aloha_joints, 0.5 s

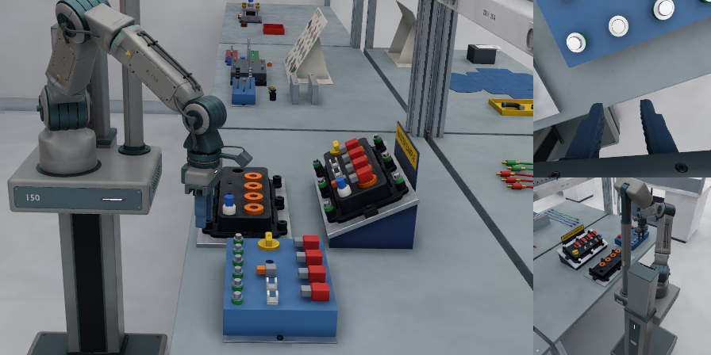R joints -21 40 32 90 -24 57 -16, 469 377 131, 0 0 -100, 97 -25 0, 34. Torso joints 556. Base. Camera 1913 463 780, -93 3 -36, 2 100 3
[-0.364, 0.698, 0.559, 1.578, -0.418, 0.992, -0.271, 0.31, 0.556, 0.000, 0.000, 0.000]

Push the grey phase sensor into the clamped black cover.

[-0.366, 0.697, 0.558, 1.580, -0.418, 0.992, -0.268, 0.31, 0.556, 0.111, 0.007, 0.130]
